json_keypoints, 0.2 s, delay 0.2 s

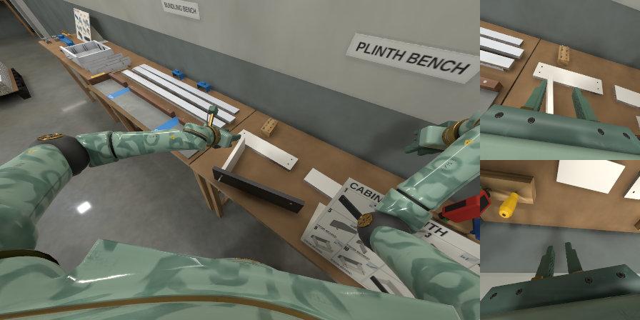R 498 -461 307, 47 -17 -87, 19 98 -8, 22. L 572 118 218, 74 -38 -56, -45 -90 2, 50. Base. Head 9 53. Camera 105 11 672, 60 10 -79, 16 -99 0
{"right": {"points": [441.6, -440.9, 411.4, 494.3, -481.1, 309.2, 502.1, -440.5, 305.7]}, "left": {"points": [484.1, 163.5, 285.9, 556.8, 87.0, 219.0, 587.9, 149.4, 217.6]}, "base": [0.0, 0.0, 0.000], "head": [0.159, 0.918]}

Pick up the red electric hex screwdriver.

{"right": {"points": [442.6, -485.4, 415.8, 498.9, -520.7, 313.7, 509.7, -480.6, 314.2]}, "left": {"points": [484.0, 163.8, 285.6, 556.7, 87.3, 218.7, 587.7, 149.7, 217.3]}, "base": [0.1, 0.0, 0.000]}
